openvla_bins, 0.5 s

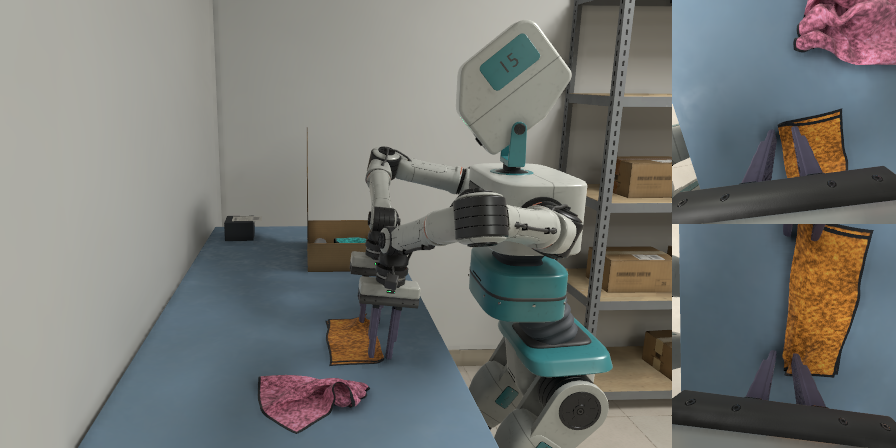R 86 239 1518, -11 97 23, -99 -10 -7, 28. L 99 285 1326, -11 97 23, -99 -10 -7, 28. Base. Camera 611, 0 -97 -24

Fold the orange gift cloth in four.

140 118 126 129 132 112 55 140 118 126 128 132 111 56 128 128 128
